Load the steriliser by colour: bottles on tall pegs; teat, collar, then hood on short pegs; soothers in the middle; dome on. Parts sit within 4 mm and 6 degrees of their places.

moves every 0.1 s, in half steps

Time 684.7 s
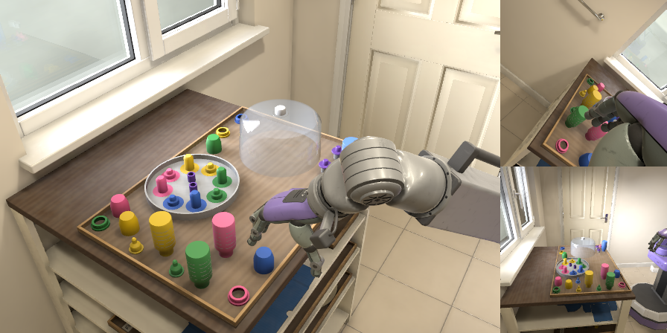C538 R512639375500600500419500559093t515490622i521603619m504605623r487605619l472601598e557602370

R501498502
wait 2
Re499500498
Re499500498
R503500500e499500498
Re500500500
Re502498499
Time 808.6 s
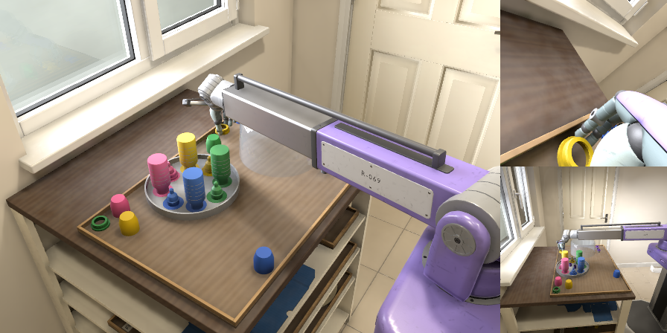C538 R475705573505600503510497599034t515520622i521569623m504570623r488563619l472565608e489653523

R500420486t500511498m500495499r500499500l500499500
R498406470t500508499i500495499l500499500
R496408449500502500500t500506499i500496499m500496499
R494418434t500505499
R492432418
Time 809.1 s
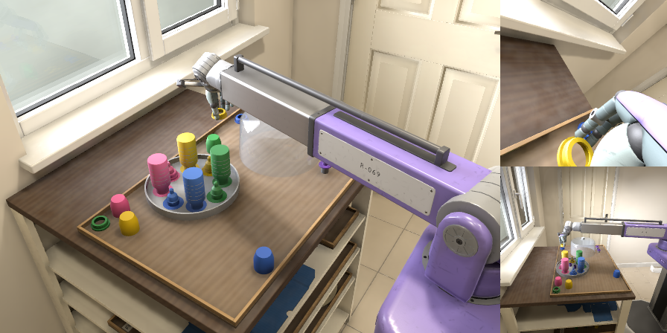C538 R474684562505600503511497599035t514519622i522569623m504569623r488562619l472563608e489636515

R489444407t500505500i499497500
R489458401t500504500m500497500
R488468400500500500500
R489478396t500504499
R489486396t500504499
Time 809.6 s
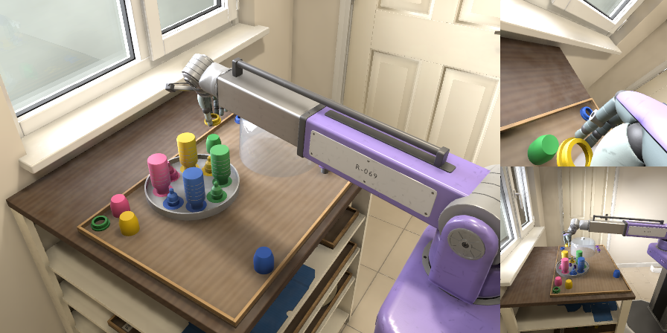C538 R471676538505600504511496599036t514518622i521568623m504569624r488562619l472563608e488628493

R489494401t500503499i500498499
R491502414
R494506436i500499500
R496506458m500498499
R499504477
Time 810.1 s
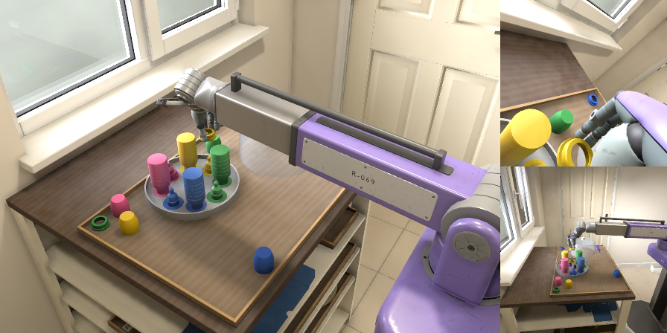C538 R469677521505600504511496599036t514517622i521568623m504568624r488562619l472563608e487628476

hold
hold
R503498500500502500500
hold
hold
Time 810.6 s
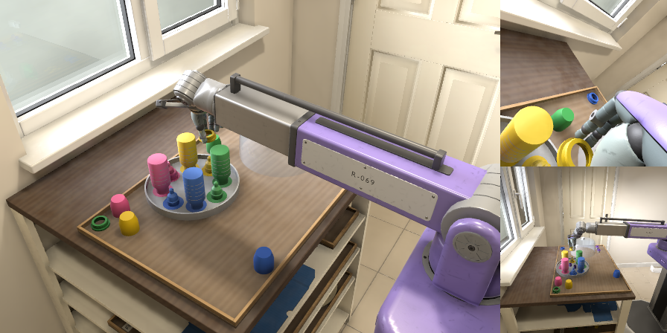C538 R469677521505600503512496599036t514517622i521568623m504568623r488562619l472563608e487628475

hold
R501514501
R501530501t501503500
R503546503499500501500
R503552503
R502562504
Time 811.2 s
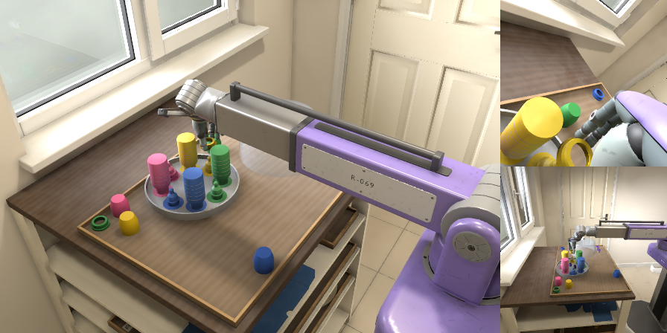C538 R469685521504600503512497599036t515517622i521568623m504568623r488562619l472563608e487635476

R502568504
R503562503499500501500
R501548501
R503536500
R503528500
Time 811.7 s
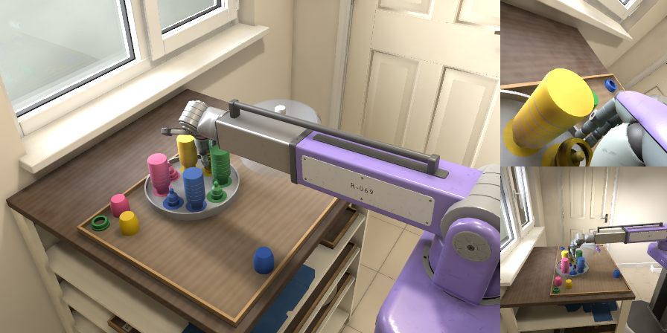C538 R468699522504600502512497599036t515517622i521568623m504568623r488562619l472563608e487647477

R503520500
R500514500
R500510500
R501506499
R503502500
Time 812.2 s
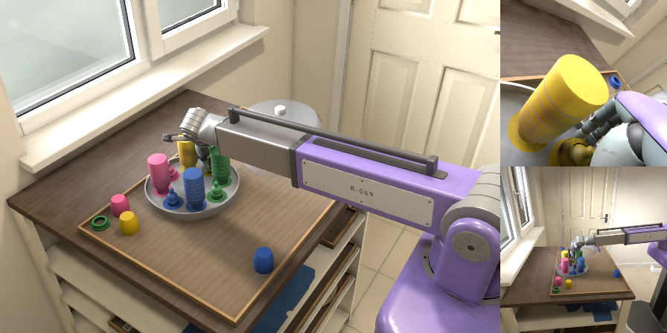C538 R468703522504600502512497599036t515517622i521568623m504568623r488562619l472563608e487650477

hold
hold
R501504499
R501508499
R501510499
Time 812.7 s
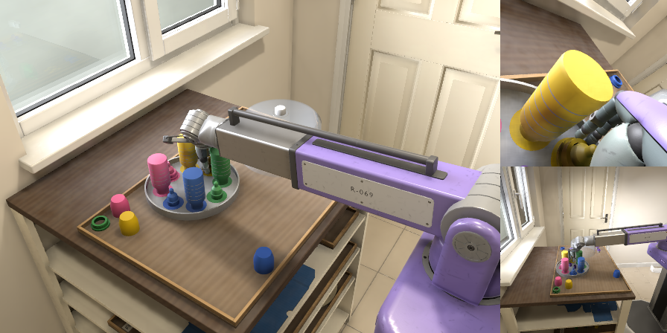C538 R468704522504600502512497599036t515517622i521568623m504568623r488562619l472563608e487651477

R503508500t500502500m500499500
Rt500501500i500499500
Rt500499500i500501500m500501500
Rr500501500l500501500
Rt500499500i500502500m500501500r500502500l500502500
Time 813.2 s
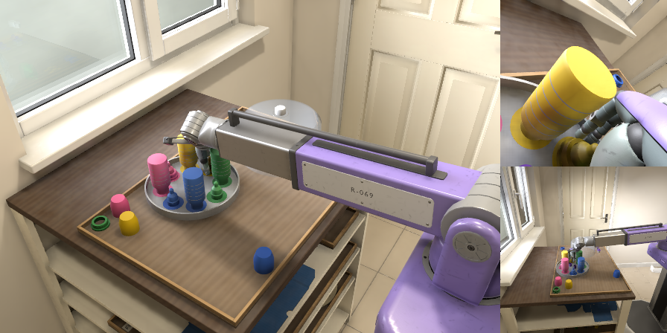C538 R469705522504600502512498599038t515516622i521569623m504569624r488562619l472564608e486652477

Rt500499500m500502500
Rt500497500i500503500m500503500r500504500l500504500
Rt500495500i500508500m500508500r500509500l501507500
Rt500497500i500508500m500508500r500510500l500512500
Rt500500499m500506499r500511500l500511499
